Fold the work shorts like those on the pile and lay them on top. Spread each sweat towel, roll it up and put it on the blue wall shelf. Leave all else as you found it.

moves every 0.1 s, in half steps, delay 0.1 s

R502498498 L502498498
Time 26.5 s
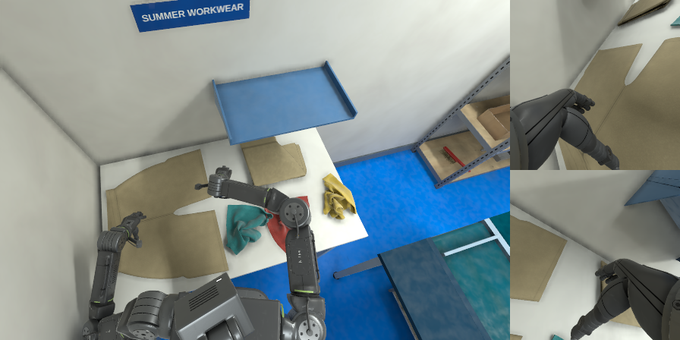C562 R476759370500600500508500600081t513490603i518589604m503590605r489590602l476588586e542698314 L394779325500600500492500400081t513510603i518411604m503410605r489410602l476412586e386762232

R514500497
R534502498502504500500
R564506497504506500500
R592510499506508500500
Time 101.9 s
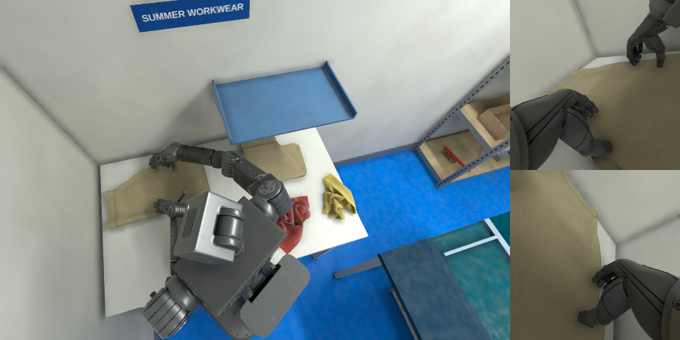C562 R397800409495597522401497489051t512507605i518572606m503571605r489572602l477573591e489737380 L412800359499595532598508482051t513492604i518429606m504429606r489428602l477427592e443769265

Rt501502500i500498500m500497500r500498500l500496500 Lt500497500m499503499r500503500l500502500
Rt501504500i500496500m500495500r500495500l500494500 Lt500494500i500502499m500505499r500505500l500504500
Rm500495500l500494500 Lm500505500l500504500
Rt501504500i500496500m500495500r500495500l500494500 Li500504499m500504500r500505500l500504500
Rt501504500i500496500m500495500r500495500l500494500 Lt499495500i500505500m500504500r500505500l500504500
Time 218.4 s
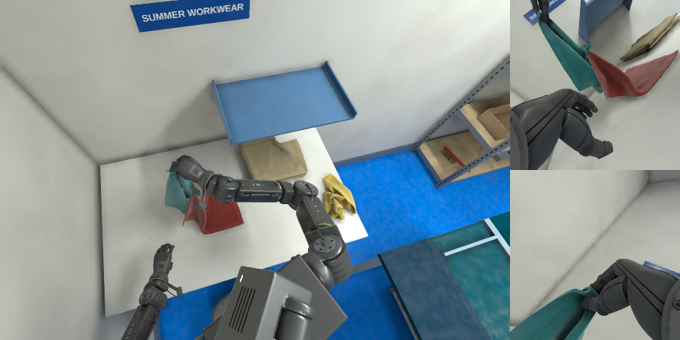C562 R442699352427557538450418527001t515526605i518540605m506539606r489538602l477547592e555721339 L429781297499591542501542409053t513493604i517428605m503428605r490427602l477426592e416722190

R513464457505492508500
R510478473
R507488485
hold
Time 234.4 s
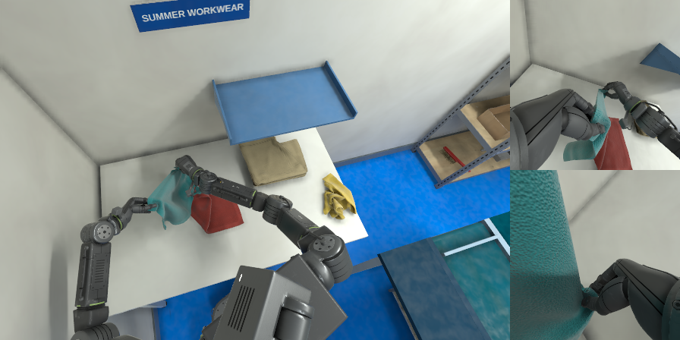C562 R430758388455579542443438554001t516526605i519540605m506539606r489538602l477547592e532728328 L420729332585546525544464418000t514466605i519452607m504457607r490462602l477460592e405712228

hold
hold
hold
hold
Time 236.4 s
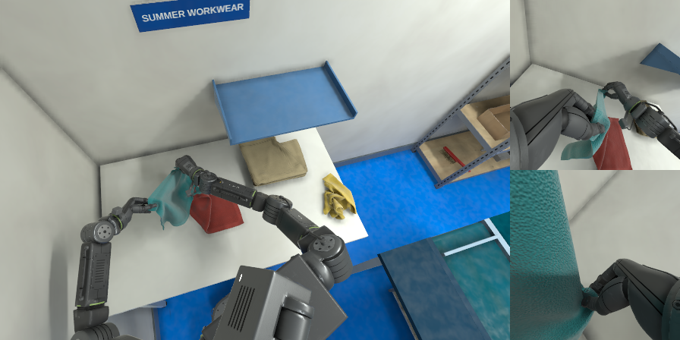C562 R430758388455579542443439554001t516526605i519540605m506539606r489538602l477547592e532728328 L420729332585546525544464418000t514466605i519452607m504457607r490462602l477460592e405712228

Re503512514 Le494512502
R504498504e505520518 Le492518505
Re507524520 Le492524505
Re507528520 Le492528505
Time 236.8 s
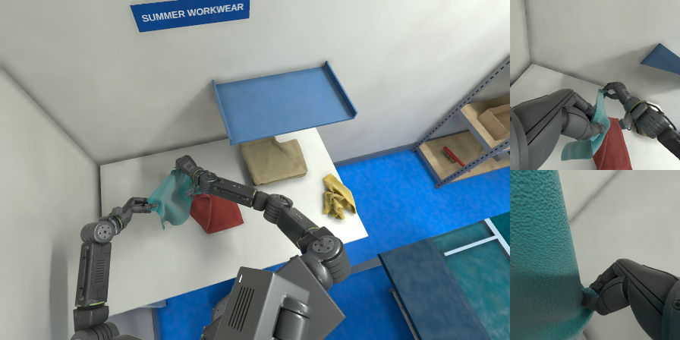C562 R430758388455579542443439554001t516526605i519540605m506539606r489538602l477547592e534731330 L420729332585546525544464418000t514466605i519452607m504457607r490462602l477460592e404714228

R504498502e507528520 Le492528507
Re505528518 Le492528507
Re503524516 L502494496e494524506
R504500502e501518512 Le496520504
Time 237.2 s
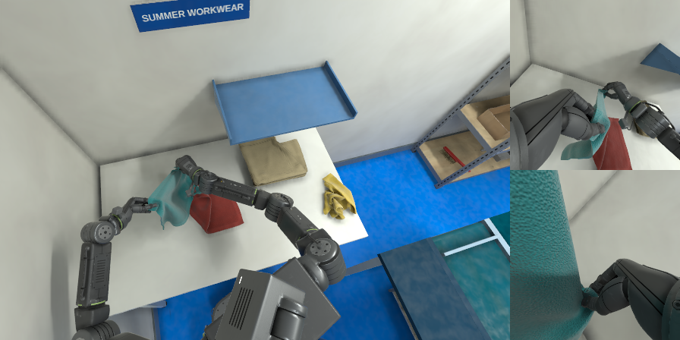C562 R430758388455579542443438554001t516526605i519540605m506539606r489538602l477547592e535736333 L420729332585546525544464418000t514466605i519452607m504457607r490462602l477460592e403719229

Re501512508 L500496496
hold
hold
hold
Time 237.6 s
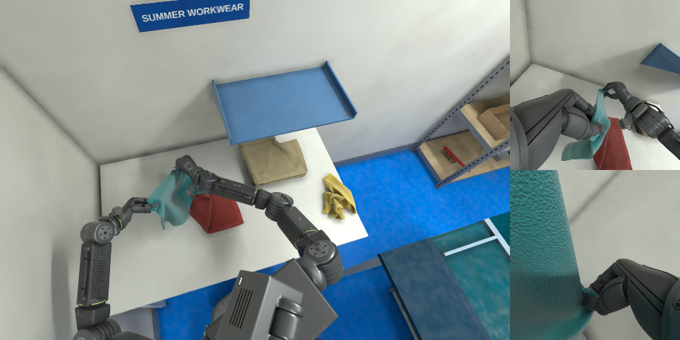C562 R430758388455579542443438554001t516526605i519540605m506539606r489538602l477547592e536738334 L420729332585546525544464418000t514466605i519452607m504457607r490462602l477460592e403721229

hold
R508498499502498500500 L514496493
R512498497502494500500 L525498488
R518496493502490500500 L543500481
R523494488500486500500 L556500476
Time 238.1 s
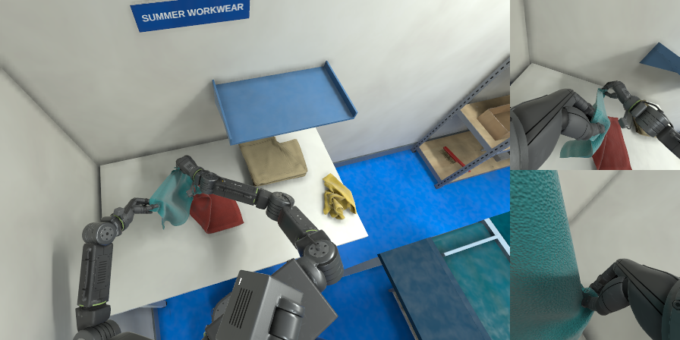C562 R431758387454579541441438552001t516526605i519540605m506539606r489538602l477547592e537738335 L423729331585546525544464418000t514466605i519452607m504457607r490462602l477460592e403721228

R525492486500482500500 L564502473
R525494484500480500500 L568504473
R525494482502480500500 L568506473
R523494480500480500500 L570510473
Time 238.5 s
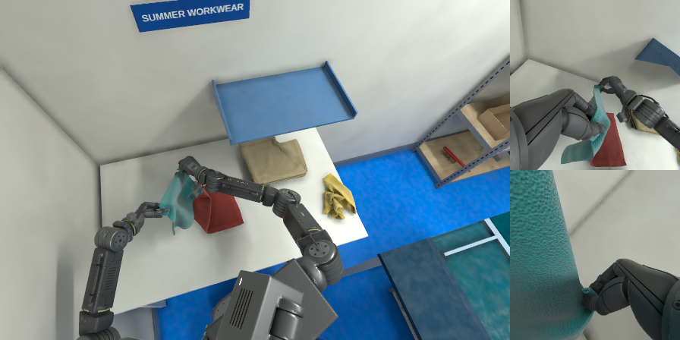C562 R434757385450579536436438546001t516526605i519540605m506539606r489538602l477547592e544736338 L433730327585546526544464418000t514466605i519452607m504457607r490462602l477460592e403723224

R523494480500480500500 L568510473
R525494480500482498500 L570510473
R524494478502482500500 L570510473502502502500
R524496476500482500500 L570512473504504506500
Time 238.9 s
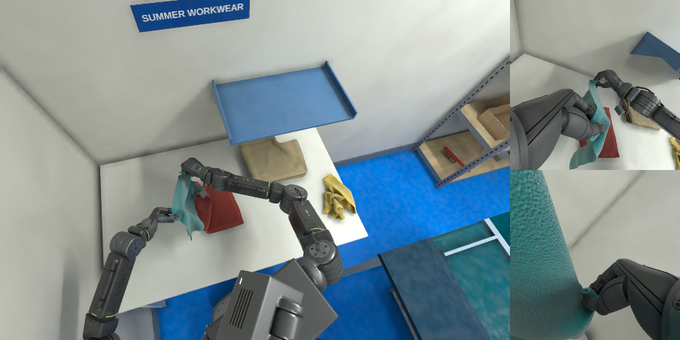C562 R438756381447579531432438539001t516526605i518540605m506539606r489538602l477547592e550734341 L444732324585547526545465418000t514466605i519453607m504457607r490462602l477460592e403724221

R522496476500482500500 L570514473507504508500
R522496474500482500500 L568514473509506509500
R522496474500484500500 L568516475509506511500
R520496472500484500500 L568520475509506511500
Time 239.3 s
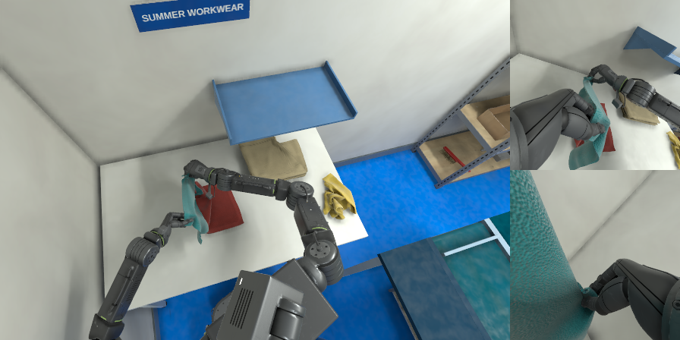C562 R441756377444579525428438532001t516526605i518540605m506539606r489538602l477547592e556731343 L455735320583550526545470416000t514466605i519453607m504457607r490462602l477460592e404727220

R520494474500484500500 L568522475509506511500
R520496472500484500500 L568524475509506511500
R520496472500486500500 L566524475509506511500
R520498472500486500500 L564524475509506509500e516524503
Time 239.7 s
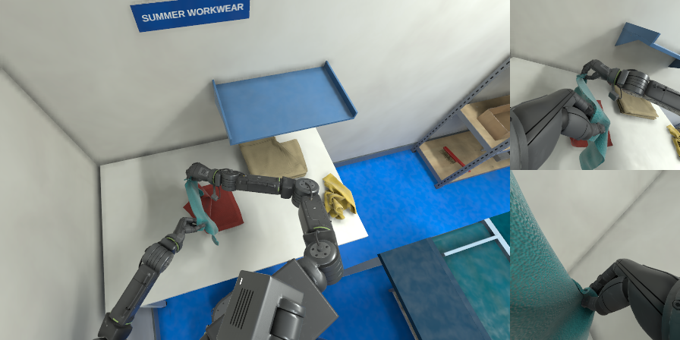C562 R444755373442579521426438526001t516526605i518540605m506539606r489538602l477547592e560728345 L465739316580554526544477413000t514466605i519453607m504457607r490462602l477460592e407731220

R516496475500488500500 L557520478509506509500
R513498481500490500500 L545518481
R507498487 L529510486
L517506491502502502500
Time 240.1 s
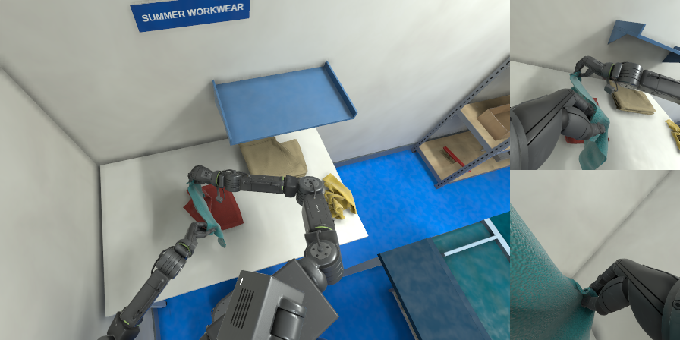C562 R446755369441579517425438522001t517526605i518540605m506539606r489538602l477547592e563726346 L473742314578556527543482412000t514466605i519452607m504457607r490462602l477460592e409735220

hold
hold
hold
hold
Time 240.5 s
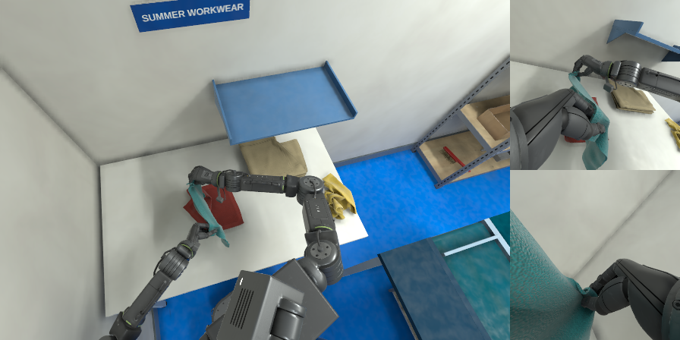C562 R446755369441579517424438522001t517526605i518540605m506539606r489538602l477547592e563726346 L473742314578556527543482412000t514466605i519452607m504457607r490462602l477460592e409735220

hold
hold
hold
hold
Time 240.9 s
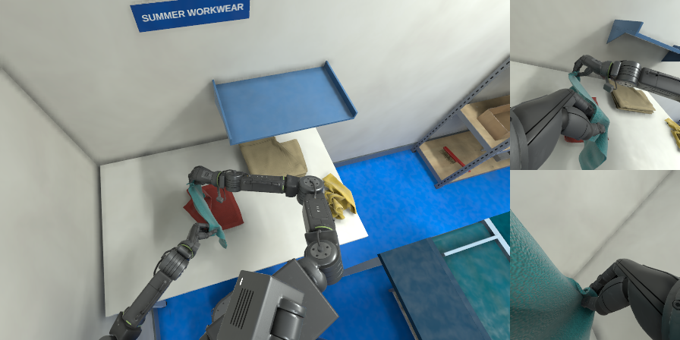C562 R446755369441579517424438522001t517526605i518540605m506539606r489538602l477547592e563726346 L473742313578556527543482412000t514466605i519452607m504457607r490462602l477460592e409735220

hold
hold
hold
hold
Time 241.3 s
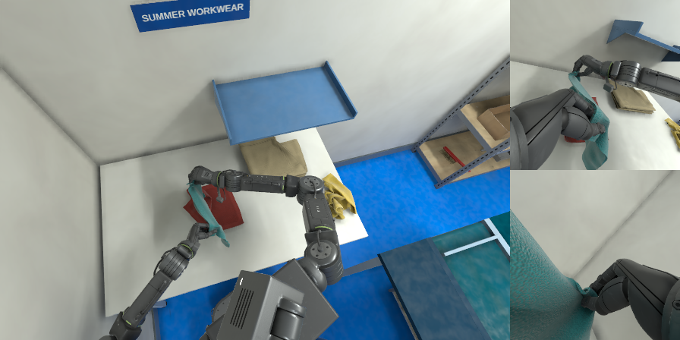C562 R446755369441579517424438522001t517526605i518540605m506539606r489538602l477547592e563726346 L473742313578556527543482412000t514466605i519452607m504457607r490462602l477460592e409735220

hold
hold
hold
R494502496 L493502492
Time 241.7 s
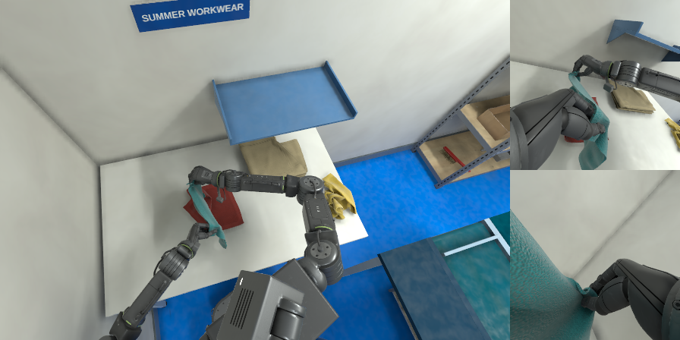C562 R446755369441579517424438522001t517526605i518540605m506539606r489538602l477547592e563726346 L473742313578556527543482412000t514466605i519452607m504457607r490462602l477460592e409735220

R485508493 L483508489
R473514486 L469516482
R463520483 L458524477
R456524479 L452528473
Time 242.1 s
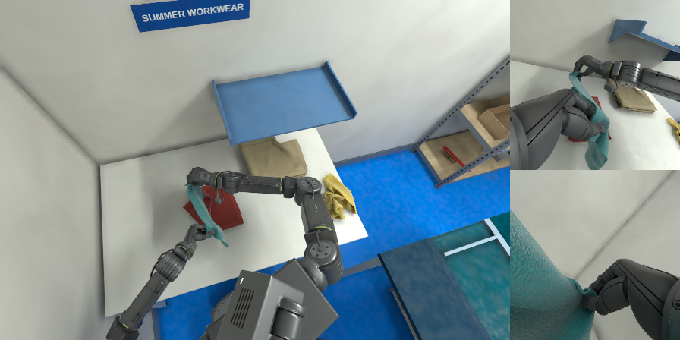C562 R442757367441579517424438522001t517526605i518540605m506539606r489538602l477547592e560728345 L469745312578556527543482412000t514466605i519453607m504457607r490462602l477460592e408733215

R456526479502500500500 L450532474
R456528479 L450534474
R458530479 L452538473
R458530479 L454538475
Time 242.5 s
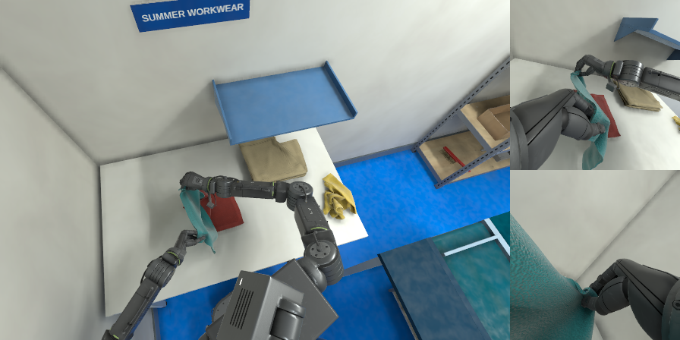C562 R435762364441579517424438521001t517526605i518540605m506539606r489538602l477547592e552733342 L460750308578556527543482411000t514466605i519453607m504457607r490462602l477460592e406729206

R460532479 L454540475
R461532481 L456542475
R461532481500500500500 L456544475
R463532481500500496500 L458546475496498500500
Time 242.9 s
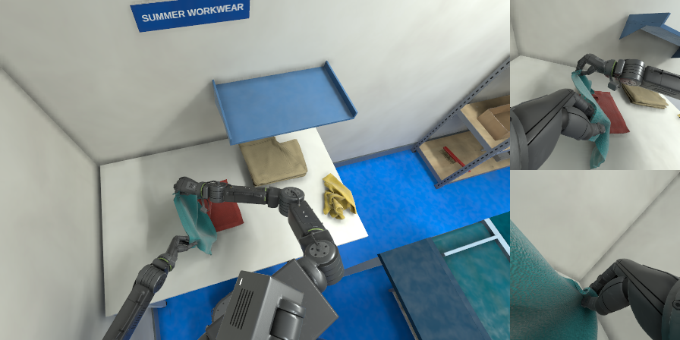C562 R428767361441579517424438521001t517526605i518540605m506539606r489538602l477547592e545737338 L453757304578556527543482411000t514466605i519453607m504457607r490462602l477460592e405726200

R462534479500500494500 L460548475494496498500
R465534481499500492500 L460550477490494499500
R465536481497500492500 L462550479490492497500
R467536482497500492500 L464552479488492497500
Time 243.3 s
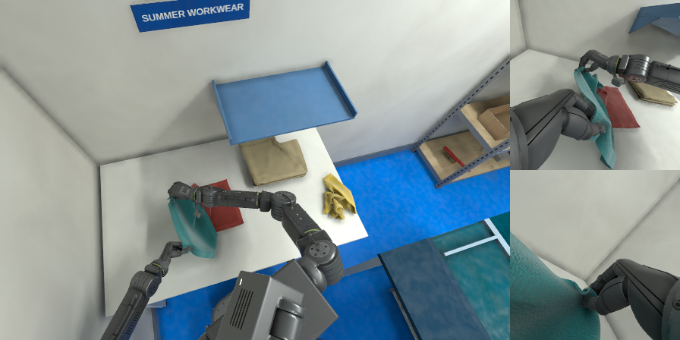C562 R422773358444581516422442522001t517526606i518540605m506539606r489538602l477547592e538738335 L446765301578556527545478414000t514466605i519454607m504457607r490462602l477460592e405724196

R467538482497500490500 L466552478488492497500
R467538482499500490500 L468554478488494497500
R469538482499500490500 L470554480490492499500
R470538480497500492500 L470556480490492499500
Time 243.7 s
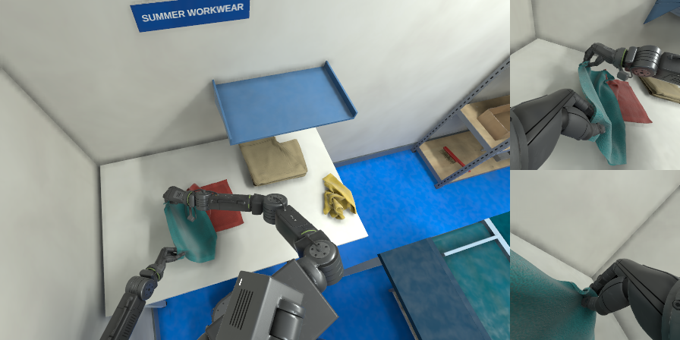C562 R416780355448584515419446522001t517526606i518540605m506539606r489538602l477547592e529738332 L440774298578556526548471417000t514466605i519454607m504457607r490462602l477460592e406724195

R470538480497500492500 L472556480490492497500
R471540482497500492500 L475558482488492497500
R473540482497502492500 L477556484490492497500
R477536486499502492500 L481548485492494499500
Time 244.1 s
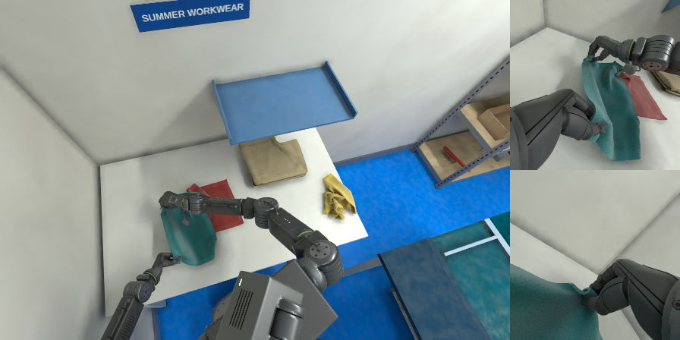C562 R411787352452587513416451523001t516526606i518540605m506539606r489538602l477547592e521737327 L435784295578556527552465422000t513466605i519454607m504457607r490462602l477460592e407725194

R485528487500500494500 L487538489494496498500e500506506
R491514493500500496500 L493524492
L498510496496498500500
L502502498
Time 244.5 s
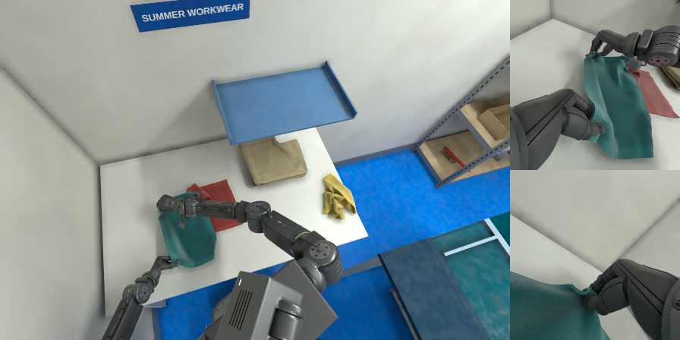C562 R408791350455588513415453524001t516526606i518540605m506539606r489538602l477547592e516736324 L433789293578556526553462424000t513466605i519454607m504457607r490462602l477460592e407726195

hold
hold
hold
R500508498500502498500
R496514498498502496500
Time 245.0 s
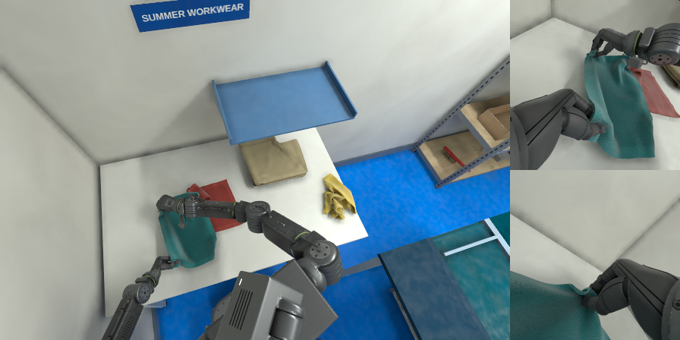C562 R408791350455588513415453524001t516526606i518540605m506539606r489538602l477547592e515736324 L433789293578557526553462424000t513466605i519454607m504457607r490462602l477460592e407726195

R494520498497504492500
R492522499497504492500
R494528494497504490500
R494520500
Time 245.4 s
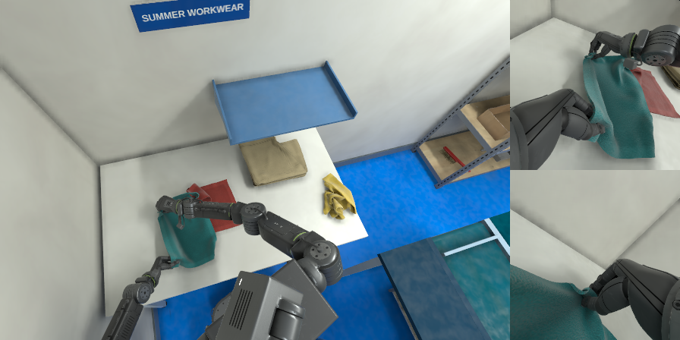C562 R407795350459590512414457526001t516526606i518540605m506539606r489538602l477547592e509733320 L433789293578557526553462424000t513467605i519454607m504457607r490462602l477460592e407726195

R496508504500504496500
R498496506
hold
hold
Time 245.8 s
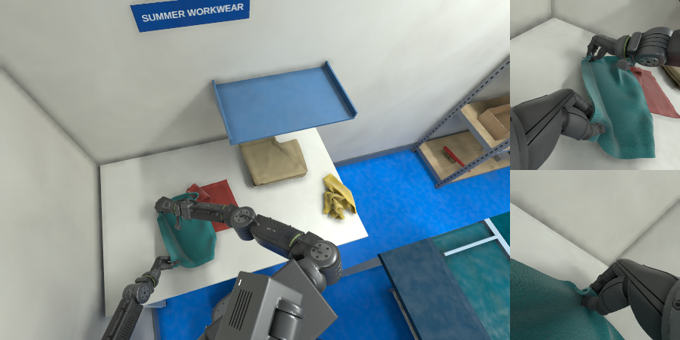C562 R405797351461591512413459528001t516526606i518540605m506539606r489538602l477547592e504731316 L433789293578557526553462424000t513467605i519454607m504457607r490462602l477460592e407726195

hold
hold
Rt499523491i498491496m498495497r500503500l500501500
R506494498t497509496i499504500m497506499r498513502l498509501
R506490498t496493499i500518502m497521500r499524501l499516501
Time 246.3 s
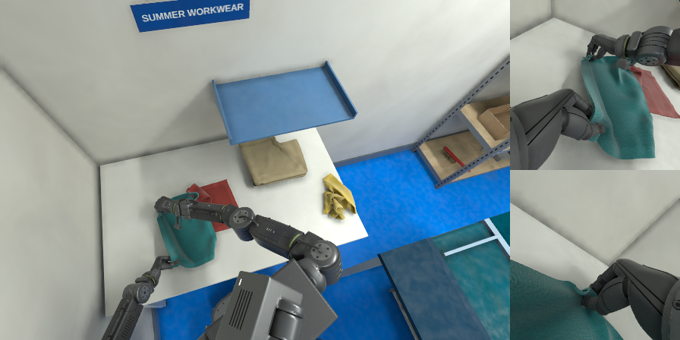C562 R405797351461591513413459528002t516526605i518540605m506539606r489539602l477547592e504730316 L433789293578557526553462424000t513467605i519454607m504457607r490462602l477460592e407726195

R506488500t496487499i500524500m499523500r500521500l499517500
R506482500t496485500i500522499m499519499r501512499l501512499
R506478496t499491500i500511499r501508499
R510468495500502500500t500497500m500504500
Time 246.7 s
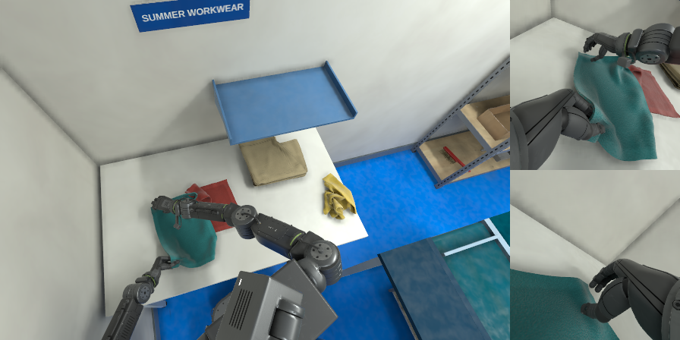C562 R405795351462591513413460528038t512514604i518564605m503564605r489562603l476566592e506731319 L433789293578557526553462424000t513466605i519454607m504457607r490462602l477460592e407726195

R518458497500508500500
R534442504500514500500t500501500e570520549
R549428511500522500500e578518553
R568434519498524496500
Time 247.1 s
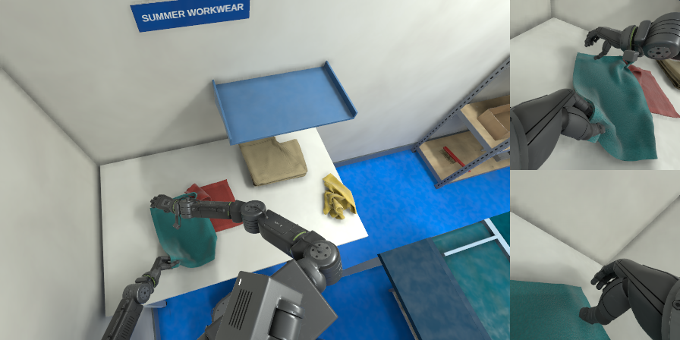C562 R409789351463592514414460532041t513513604i518566605m504566605r489566603l476567592e517734327 L433789293578556526553462424000t513466605i519454607m504457607r490462602l477460592e407726195

R576446523496522494500
R561468518496514494500
hold
hold
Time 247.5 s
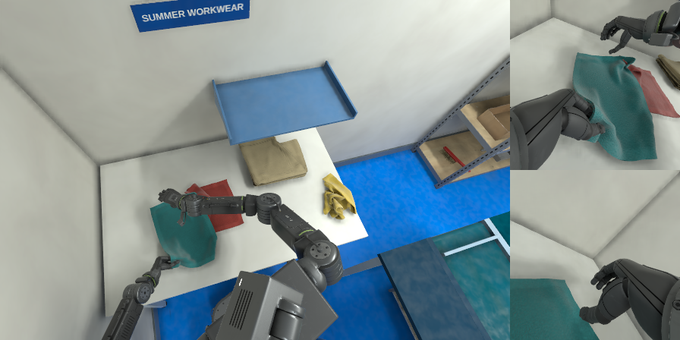C562 R419780354467593517417463543040t513513604i518566605m504566605r489566603l476567592e528735333 L433789293578557526553462424000t513466605i519454607m504457607r490462602l477460592e407726195

hold
hold
R504498500
R521494507500502498500t500506500i500495500m500494500r500494500l500494500
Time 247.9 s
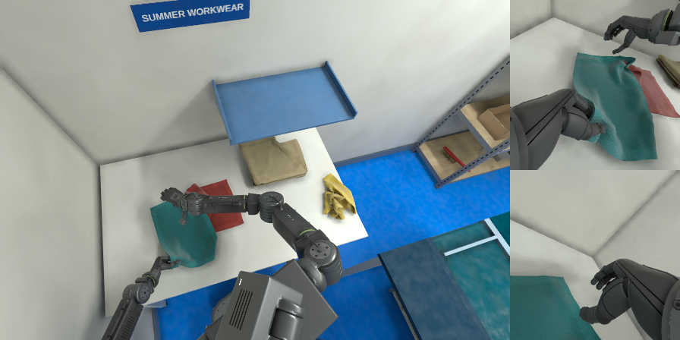C562 R420780354468593517417464543040t513513604i518566605m504566605r489566603l476567592e528735333 L433789293578556526553462424000t513466605i519454607m504457607r490462602l477460592e407726195

R547488517498508494500t500511500i500489500m500489500r500488500l500489500
R574484525495512492500t500512500i500488500m500488500r500488500l500489500
R591484532493514490500t500503500i500499500m500499500r500495499l501496500
R597486533493516490500t501509498i499496499m500498499r500497499l501497500e573488533
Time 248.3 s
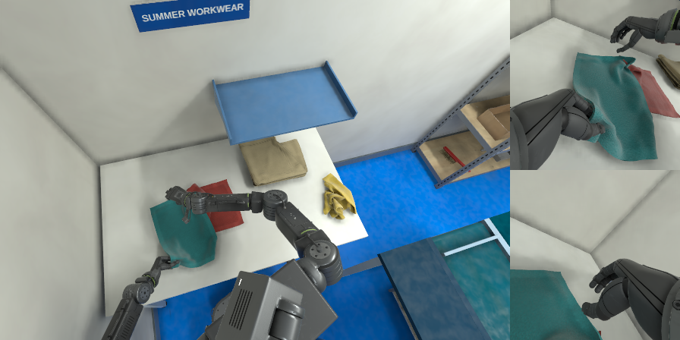C562 R428779357471594517418467547019t513524605i518555605m504555605r489555603l476556592e536735337 L433789293578556526553462424000t513466605i519454607m504457607r490462602l477460592e407726195

R599490533493516488500t500502500i500497500m500497500
R599494533493516488500t500503499i500496499m500497499l500498500
R597500533491518487500t501509497i500494498m500496499
R597506533489518487500t499500500i499500500m500499500
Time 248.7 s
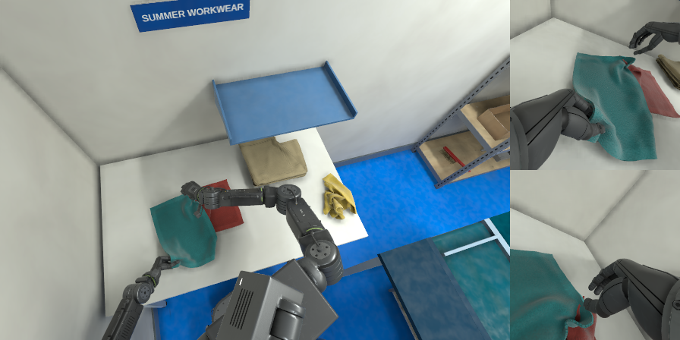C562 R444777363479596515421474556013t513527604i518552605m504553605r489553602l477554592e548733341 L433789293578556526553462424000t513466605i519454607m504457607r490462602l477460592e407726195

R597516533487518487500t500505499i500498500m500498500
R595522533487518487500t501510497i500495499m500497499e559486510
R593530531489518487500t500497501i500502500m500501500e555486508
R590536530489518487500t499492502i500503501m500501501
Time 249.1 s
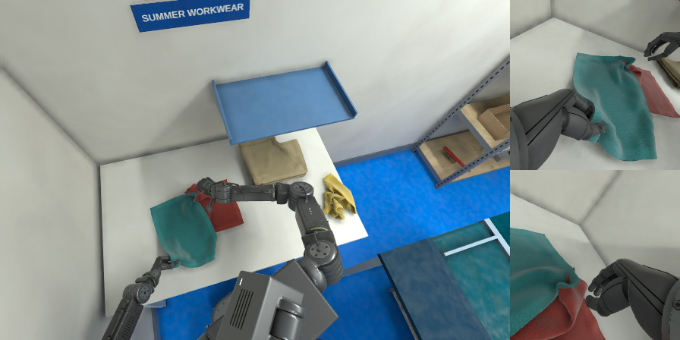C562 R459780368487599510426484565001t514536601i517548604m504550604r489553602l477554592e559731343 L433789293578557526553462424000t513466605i519454607m504457607r490462602l477460592e407726195

R588542530489518487500
R580542526489516487500
R566536521491512489500
R549538514493508492500
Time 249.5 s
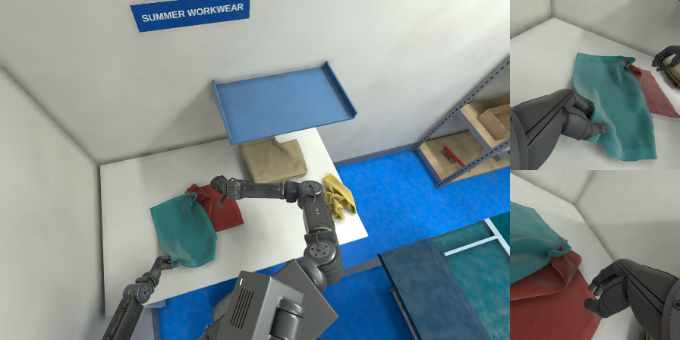C562 R473787373495600505432493573013t512526604i517552605m504552605r489553602l477554592e566730343 L433789293578557526553462424000t513466605i519454607m504457607r490462602l477460592e407726195

R537548509
R527554506
R518550505
R512542501
